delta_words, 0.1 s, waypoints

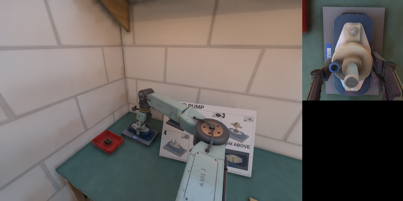R -59 492 588, -14 99 6, 49 1 87, 70. Base. Camera 544, 0 44 90, 100 0 0

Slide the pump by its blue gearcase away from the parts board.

R left 2 up 3 away 33 tipaway 1 tipleft 1 close 10 B500500500
